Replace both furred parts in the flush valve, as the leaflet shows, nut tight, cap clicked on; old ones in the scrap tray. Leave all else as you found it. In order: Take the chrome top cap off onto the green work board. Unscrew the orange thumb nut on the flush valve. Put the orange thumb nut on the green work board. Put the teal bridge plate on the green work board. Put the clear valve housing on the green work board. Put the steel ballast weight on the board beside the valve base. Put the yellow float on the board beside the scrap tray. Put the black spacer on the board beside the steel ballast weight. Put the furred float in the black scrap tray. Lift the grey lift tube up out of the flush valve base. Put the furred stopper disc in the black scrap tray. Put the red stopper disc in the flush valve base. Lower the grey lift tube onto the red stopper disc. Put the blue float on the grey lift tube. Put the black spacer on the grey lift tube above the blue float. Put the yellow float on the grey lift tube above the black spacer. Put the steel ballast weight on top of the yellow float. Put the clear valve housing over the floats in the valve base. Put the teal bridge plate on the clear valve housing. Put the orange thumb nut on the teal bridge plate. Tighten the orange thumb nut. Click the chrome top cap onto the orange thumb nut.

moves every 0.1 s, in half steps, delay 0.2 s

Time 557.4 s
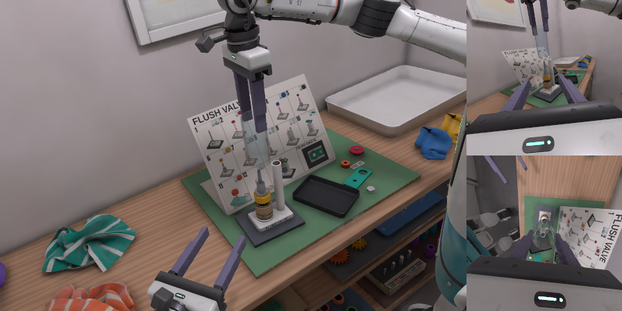C533 R501586416500600500456500590056e572540438 L477626369541500591591500459075e498594260

R579540561
R578550557499496498500
R576556556
R573560555499498498500
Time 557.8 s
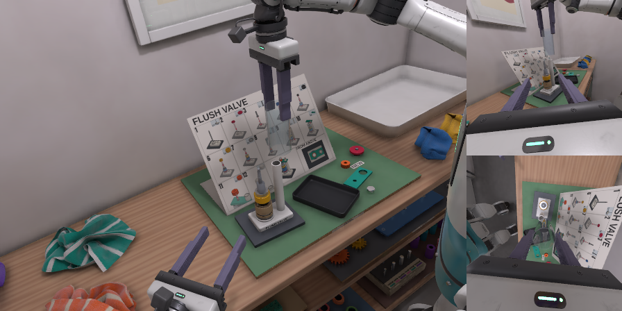C533 R518593429499600500455499589056e589545456 L477625369541500591591500459075e498594260

R571562555500498500500
R571564555500496500500
R571566555
R571564553499498498500e584530527
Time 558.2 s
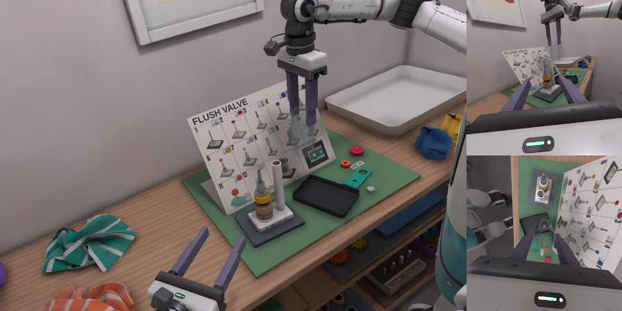C533 R534606441499600500453499588056e606554467 L477625369541500591591500459075e498594260

R568566552499498498500
R562574545499498498500
R551584536499498498500
R529584523500498500500
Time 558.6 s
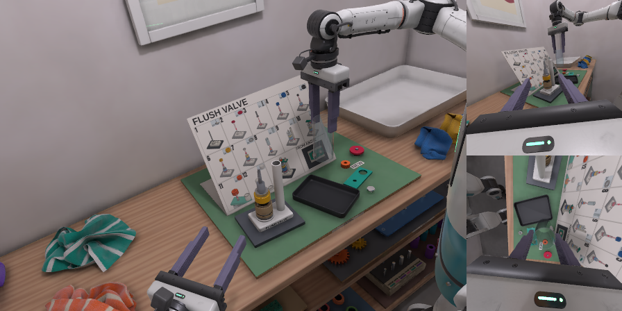C533 R549621452500600500451500587056e624561472 L477625369541500591591500459075e498594260

R513578511500498500500
R503556503
R500532500
R500514500
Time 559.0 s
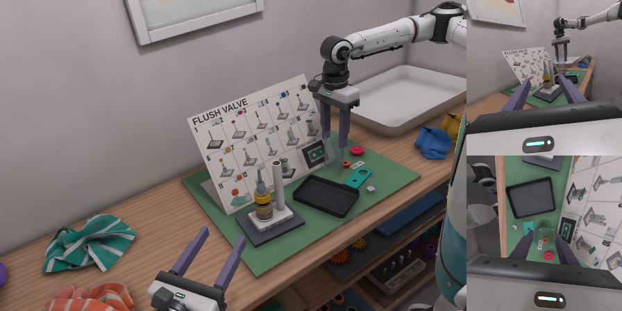C533 R555638456500600499450501586056e629568473 L477625369541500591591500459075e498594260

hold
hold
hold
R500500500500500500511
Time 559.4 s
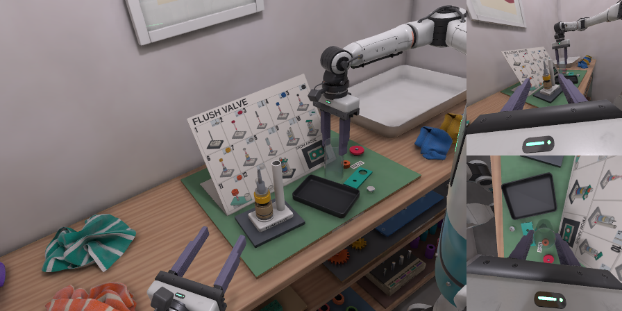C533 R555641457500600500450500586056e629568473 L477625369541500591591500459075e498594260

hold
hold
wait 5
R500482500
R500462500500500500480
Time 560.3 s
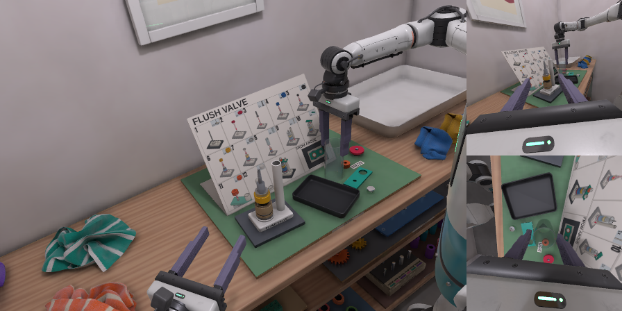C533 R555641457500600500450500586067e629568473 L477625369541500591591500459075e498594260

R500442500
R495432495
R471444479
R445466459502502499500
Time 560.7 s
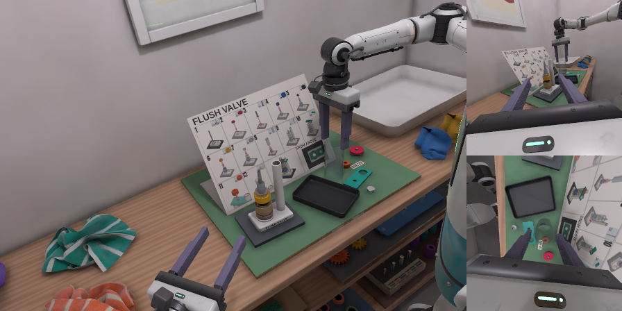C533 R555632457500600500450500586067e628565472 L477625369541500591591500459075e498594260

R427476445
R419476439500504500500
R416476436
R416478436500504500500
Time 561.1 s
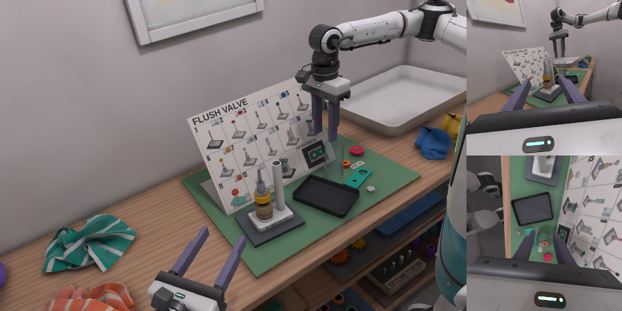C533 R543624447500600500451500587047e611561470 L477625369541500591591500459075e498594260

R414480437500504500500e407480457
R414482437e414478451
R416482436501502502500e414488445
R416484436501504502500e417492438
